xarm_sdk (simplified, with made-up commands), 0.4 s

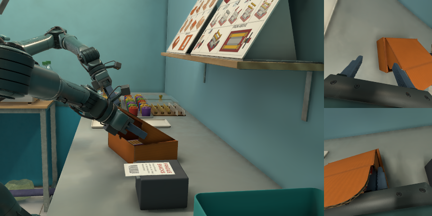R 553 -130 103, 78 27 -56, 29 -96 -5, 2. L 484 152 146, 48 -29 -83, 0 -94 33, 81. Base. Camera 442 -1030 361, 18 96 -19, 98 -18 4
right.set_servo_cartesian([553.1, -130.0, 103.1, -175.4, -55.7, 13.2])
right.set_gripper_position(14)
left.set_servo_cartesian([484.3, 152.4, 146.2, 158.2, -26.7, 10.2])
left.set_gripper_position(622)
base.move(0.0, 0.0, 0.0)

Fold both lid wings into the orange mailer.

right.set_servo_cartesian([553.4, -131.2, 99.2, -175.9, -54.5, 13.2])
right.set_gripper_position(2)
left.set_servo_cartesian([508.2, 163.6, 137.3, 144.4, -30.4, 3.3])
left.set_gripper_position(850)
base.move(0.0, 0.1, 0.0)
